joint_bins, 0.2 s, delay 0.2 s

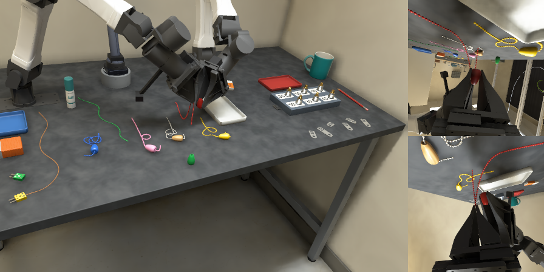R joints 49 20 96 17 67 -19, 349 114 105, 15 76 -63, -98 20 0, 3. L joints 7 -17 145 10 43 -39, 333 161 74, 36 -78 -51, 91 42 0, 19. Camera 1101 -306 582, -69 44 -57, 46 88 12

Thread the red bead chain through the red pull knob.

124 122 121 133 116 126 9 134 135 126 119 133 135 61
